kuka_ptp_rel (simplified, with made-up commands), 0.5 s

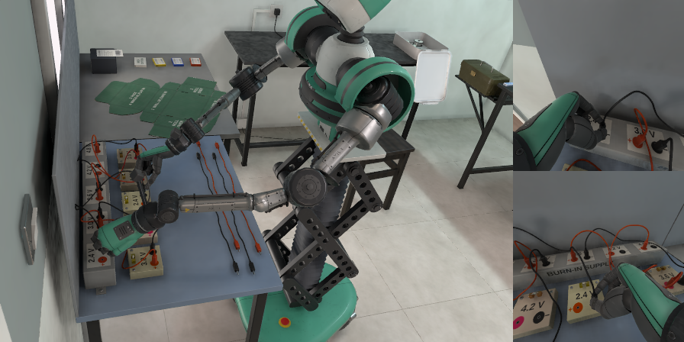R joints 40 23 -61 84 4 -51 106, 586 -21 65, 30 52 -80, 87 -49 0, 1, tips 16 35 124, 16 59 126, 6 44 66, -10 42 59, -21 41 53. L joints 47 25 -35 52 42 -35 52, 713 235 100, 31 -54 -78, -86 -51 1, 2, tips 15 -34 124, 16 -57 126, 7 -44 66, -10 -42 59, -21 -41 53. Torso joints 342. Base. Camera 677 1140 972, -29 -76 -58, -95 28 12

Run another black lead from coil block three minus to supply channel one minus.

R: PTP_REL {A1 -0.19, A2 -0.34, A3 -0.01, A4 -0.87, A5 -0.35, A6 0.66, A7 0.09}
R: GRIP(0.0)
R: SET_thumb({thumb_x -0.1, thumb_y 1.5, thumb_z -0.8})
R: SET_index({index_x -0.5, index_y -1.3, index_z -0.7})
L: PTP_REL {A1 0.13, A2 -0.43, A3 -0.08, A4 -1.13, A5 0.37, A6 0.70, A7 -0.68}
L: GRIP(0.3)
L: SET_little({little_x -0.3, little_y 0.0, little_z 1.0})
